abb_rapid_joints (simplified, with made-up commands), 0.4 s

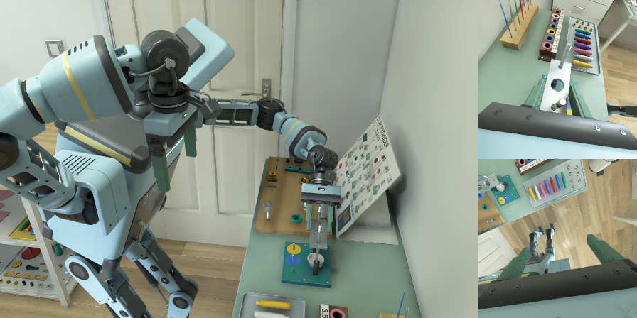R joints 22 141 38 100 149 -103 37, 328 -281 509, 0 0 -100, 0 -100 0, 110. L joints 102 37 -87 87 -65 46 -46, 572 50 141, 10 -76 -64, -99 -13 1, 45. Torso joints 438. Base. Camera 633 -846 904, -27 81 -52, 95 30 -2
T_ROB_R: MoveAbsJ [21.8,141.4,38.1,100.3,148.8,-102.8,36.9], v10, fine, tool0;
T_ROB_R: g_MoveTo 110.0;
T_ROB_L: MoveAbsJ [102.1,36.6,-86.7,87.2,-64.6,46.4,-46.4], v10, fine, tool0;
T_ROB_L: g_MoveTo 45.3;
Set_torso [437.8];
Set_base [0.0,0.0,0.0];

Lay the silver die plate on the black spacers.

T_ROB_R: MoveAbsJ [21.7,141.3,38.0,100.4,148.8,-102.7,36.8], v10, fine, tool0;
T_ROB_L: MoveAbsJ [96.6,34.9,-88.7,83.3,-64.1,42.4,-52.8], v200, fine, tool0;
T_ROB_L: g_MoveTo 35.4;
Set_base [0.0,0.1,0.0];
